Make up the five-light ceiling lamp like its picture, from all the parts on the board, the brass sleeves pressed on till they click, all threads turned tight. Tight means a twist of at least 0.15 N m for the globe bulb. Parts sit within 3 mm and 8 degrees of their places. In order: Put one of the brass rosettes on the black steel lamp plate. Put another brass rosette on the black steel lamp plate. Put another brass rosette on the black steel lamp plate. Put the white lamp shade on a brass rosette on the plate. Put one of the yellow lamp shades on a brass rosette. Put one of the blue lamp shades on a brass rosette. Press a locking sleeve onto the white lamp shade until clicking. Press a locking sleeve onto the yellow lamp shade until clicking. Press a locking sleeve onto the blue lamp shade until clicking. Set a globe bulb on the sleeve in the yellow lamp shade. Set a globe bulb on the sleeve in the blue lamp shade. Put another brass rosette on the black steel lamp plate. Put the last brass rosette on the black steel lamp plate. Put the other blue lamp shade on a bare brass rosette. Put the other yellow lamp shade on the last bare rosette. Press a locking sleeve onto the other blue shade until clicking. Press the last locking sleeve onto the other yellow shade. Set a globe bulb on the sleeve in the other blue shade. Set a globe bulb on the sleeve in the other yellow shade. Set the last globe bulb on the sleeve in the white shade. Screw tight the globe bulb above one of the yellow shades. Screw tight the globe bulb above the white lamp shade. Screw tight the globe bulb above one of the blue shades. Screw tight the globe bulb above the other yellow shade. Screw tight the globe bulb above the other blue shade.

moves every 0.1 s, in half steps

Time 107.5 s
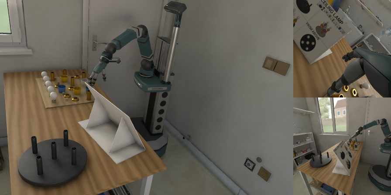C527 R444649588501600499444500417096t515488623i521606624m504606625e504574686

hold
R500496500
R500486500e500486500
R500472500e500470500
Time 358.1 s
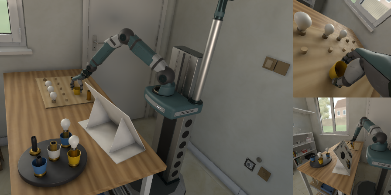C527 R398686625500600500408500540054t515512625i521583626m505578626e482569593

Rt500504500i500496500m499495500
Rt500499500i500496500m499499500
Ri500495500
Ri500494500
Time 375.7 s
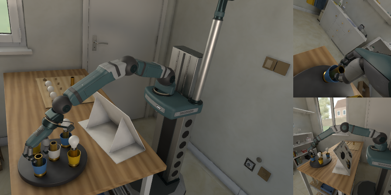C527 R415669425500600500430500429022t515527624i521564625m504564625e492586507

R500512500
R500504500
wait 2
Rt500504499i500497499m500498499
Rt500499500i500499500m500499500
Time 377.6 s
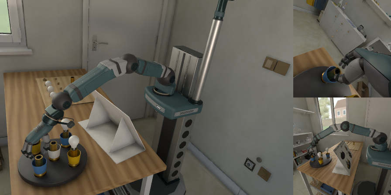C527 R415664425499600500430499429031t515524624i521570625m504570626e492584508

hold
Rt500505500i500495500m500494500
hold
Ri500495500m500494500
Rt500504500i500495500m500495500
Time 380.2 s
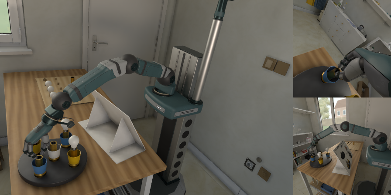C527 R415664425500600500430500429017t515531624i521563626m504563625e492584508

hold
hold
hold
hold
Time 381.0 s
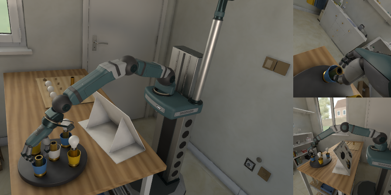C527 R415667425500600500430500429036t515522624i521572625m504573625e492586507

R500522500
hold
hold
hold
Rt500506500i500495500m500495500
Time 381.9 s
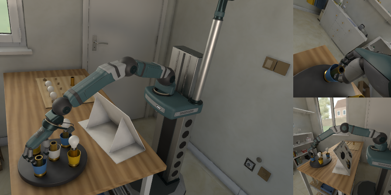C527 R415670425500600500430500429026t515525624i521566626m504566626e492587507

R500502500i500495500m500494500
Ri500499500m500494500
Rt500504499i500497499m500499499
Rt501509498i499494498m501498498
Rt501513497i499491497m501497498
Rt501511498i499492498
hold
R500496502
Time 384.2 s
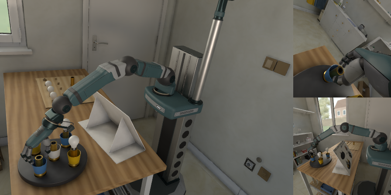C527 R415668425500600500430500429043t516518625i522576626m504576626e492586507

hold
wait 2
R500492500
R500480500
R497466512500502500500
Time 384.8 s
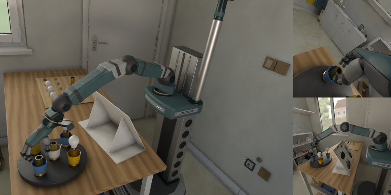C527 R415666425500600500430500429042t516518625i522576626m504576626e492585508

R492454530500504500500
R485458557500508500500
R480476585500512500500
R477492605500514500500
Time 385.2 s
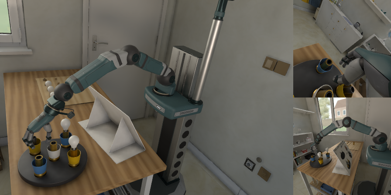C527 R412659439499600500425499434042t516518625i522576626m504576626e492574514

R476500617500516500500
R476504625502518498500
R473506631502518498500
R473508633500520500500
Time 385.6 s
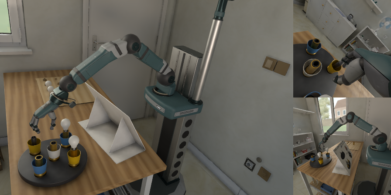C527 R406660465499600500417499445042t516518625i522576626m504576626e492564525

R475508633500520500500
R477506631502520500500
R475506633502522498500
R475508633500522498500
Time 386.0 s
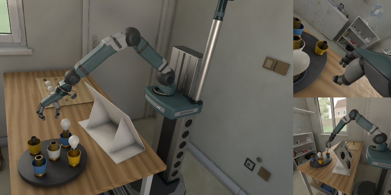C527 R401661493500600500409500459042t516518625i522576626m504576626e491557537

R477508635500522500500
R479506635500522500500
R479506635502524500500
R477506635500524500500
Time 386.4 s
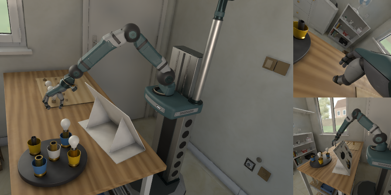C527 R397663521500600500403499475042t516518625i522576626m504576626e490554548

R479506635502524500500
R481506635502524500500
R481506635500524500500
R481504635500524500500
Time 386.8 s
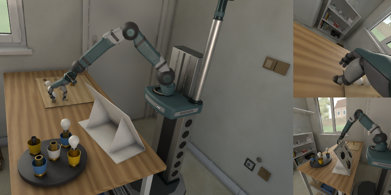C527 R392664549500600499400500493042t516518625i522576626m504576626e488554559

R481504635502524500500
R483504635502522500500
R483504637502522500500
R485502637500524500500
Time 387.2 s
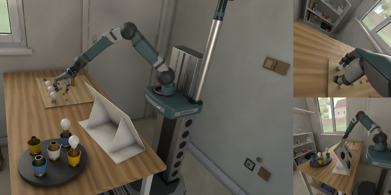C527 R388665577500600500400500510042t516518625i522576626m504576626e486556569

R485502637500524500500
R485502635500522500500
R485502635500520500500
R485502635502520500500
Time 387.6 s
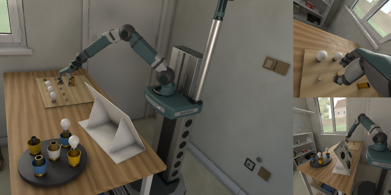C527 R385665605500600500404500526042t516518625i522576626m504576626e483561581

R487500636502520500500
R487500634500520500500
R487500632500520502500
R487502628502518502500
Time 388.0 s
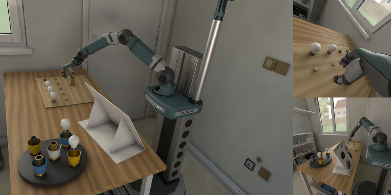C527 R381666633500600499408500540042t516518625i522576626m504576626e481570593

R490500622502514500500
R490502612502514500500
R491504600500512502500
R494506580502510502500
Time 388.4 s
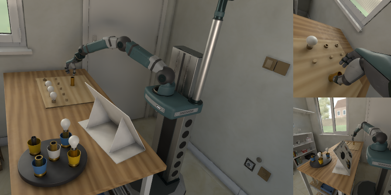C527 R379666655500600499413501549042t516518625i522576626m504576626e479583603

R497508554502506502500
R499508528
hold
R500500504500500500500
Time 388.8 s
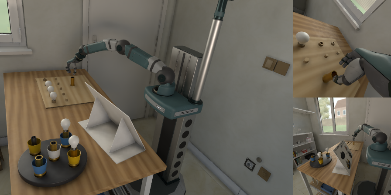C527 R378667660500600500414500551042t516518625i522576626m504576626e478589606

hold
hold
hold
R504512498
R506526498
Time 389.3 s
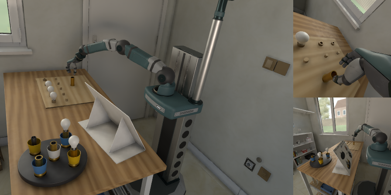C527 R378668660500600500414500551042t516518625i522576626m504576626e478590606

R504540498
R504548498
R502542498
R502530500
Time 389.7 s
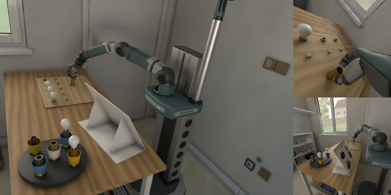C527 R379677660500600500414500551042t516518625i522576626m504576626e477593607

R500514500
hold
hold
hold
Rt499505500i500493500m500494500
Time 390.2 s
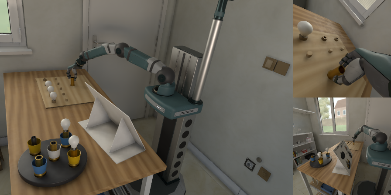C527 R379679660500600500414500551042t516518625i522576626m504576626e477595607

hold
Rt500505500i500493500m500494500
Rt500505500i500493500m500494500
Rt500505500i500493500m500494500
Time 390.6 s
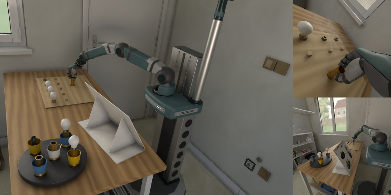C527 R379679660500600500414500551027t515525625i522566626m504567626e477595607

Rt500505500i500493500m500494500
Rt500501500i500498500m500494500
Rt500502499i499496499m500499499
Rt500507498i499494498m500498499
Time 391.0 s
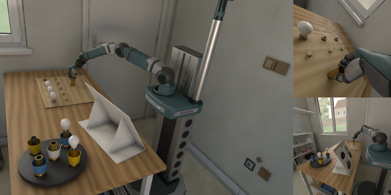C527 R379679660500600500414500551024t515525625i522563626m504563626e477595607

Rt501513497i499491497m500498498
Rt501515496i500491497m500497498
Rt501514497
R500494500m501497499
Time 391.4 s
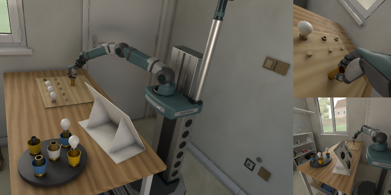C527 R379679660500600500414500551021t515527624i522563626m504564625e477595607

R500482500i499491497m501496499
R503470484i499490497
R506466454500494500500t502514497
R508470422500490500500t502514496
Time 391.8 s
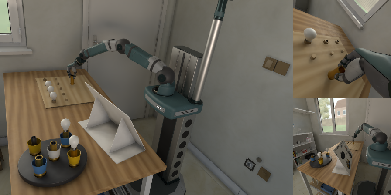C527 R380673654500600500412500548021t515527625i522563626m504564625e478588605

R509478402500488500500
R510484390500486500500
R508486380500484498500
R508486374498482498500
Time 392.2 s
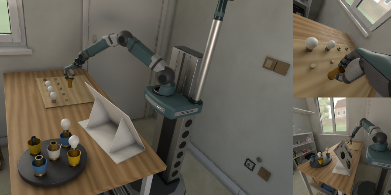C527 R382670630500600500408500538021t515527624i522563626m504564625e480573595

R509486370498482498500
R509486370498482500500
R509486370500480500500
R509484368500480498500
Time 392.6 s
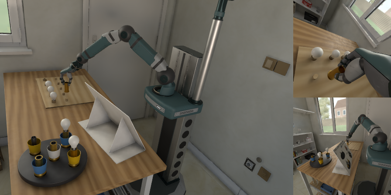C527 R385667603500600500403499525021t515527624i522563626m504564625e483563583

R507484368498480498500
R507484368498478500500
R507482368500478500500
R509482368500478498500
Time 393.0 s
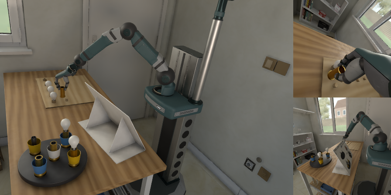C527 R387663576500600500400500509021t515527624i522563626m504564625e485557572

R509482368500478498500
R507480368500478500500
R507480368498478500500
R509480368498478500500
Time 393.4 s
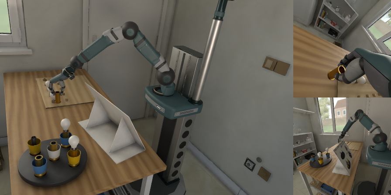C527 R389659549500600500400500492021t515527624i522563626m504564625e488554561

R509478368500478500500
R509478368500478500500
R509478370500478500500
R509478370500478500500
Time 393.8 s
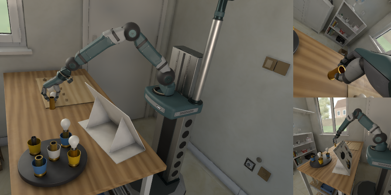C527 R391654522500600500403500476021t515527624i522563626m504564625e490553551

R509478368500478500500
R509476368498480500500
R511474368498480500500
R511476370500480500500
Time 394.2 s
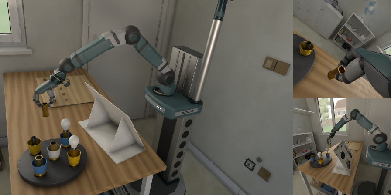C527 R393649495500600500408500461021t515527624i522563626m504564625e490556541

R511476372500480500500
R510478378498482500500
R510480384498484502500
R509482394498486502500
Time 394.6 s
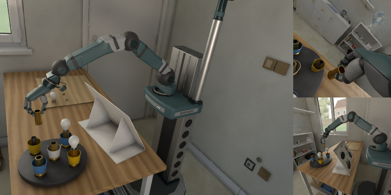C527 R395645470500600500414500449021t515527624i522563626m504564625e490562531

R511486404500486500500
R510492422500490500500
R507500448498494500500
R503504472498496502500
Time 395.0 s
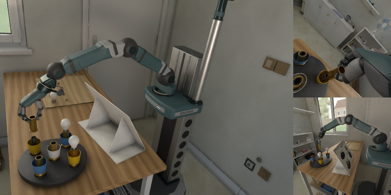C527 R397644456500600500417500444021t515527624i522563626m504564625e489568524

Rt503514497
hold
hold
R500510498
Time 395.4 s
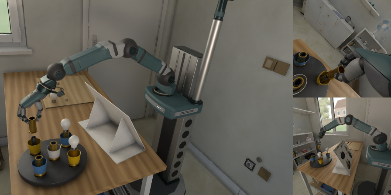C527 R397644455500600500418499443021t516527625i522563626m504563625e489569523

R498524498500500498500
R498534498
R500538500
R502536500
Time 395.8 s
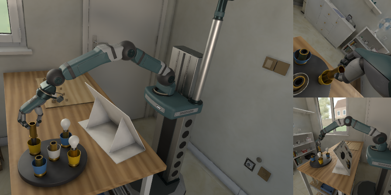C527 R397652455500600500418500443021t516527625i522563626m504563625e488572522

R500532500
R500544500
R500556502
R500558502t500514496m500496499
